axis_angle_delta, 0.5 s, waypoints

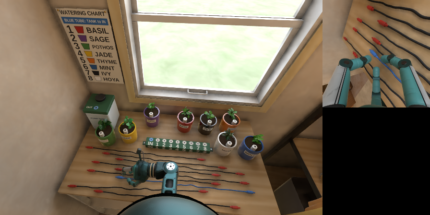R 358 205 48, 0 69 -72, 0 -72 -69, 27, tips 0 -22 152, 19 11 153, -19 11 153. Base. Head 6 48. Camera 108 9 868, 66 7 -75, 11 -99 0

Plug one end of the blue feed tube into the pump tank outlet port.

position: 0.0 0.0 -0.9; thumb: 0.0 0.0 0.1; index: 0.0 0.0 0.0; middle: 0.0 0.0 0.0
